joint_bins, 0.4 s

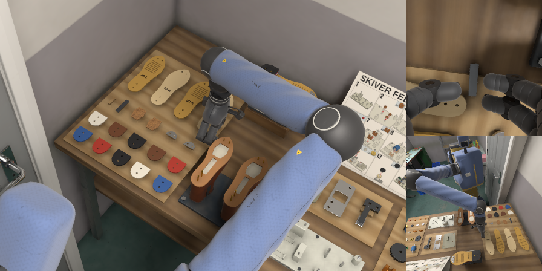R joints 119 28 -127 97 -65 23 -13, 815 -186 48, 0 0 -100, -98 20 0, 26, tips 0 -28 158, 15 20 160, -15 21 160. Torso joints 501. Base. Camera -167 -329 1384, 58 10 -81, 28 -96 8

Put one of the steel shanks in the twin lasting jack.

125 130 132 128 125 124 126 32 128 131 127 128 126 127 128 126 127 128 128 128 128
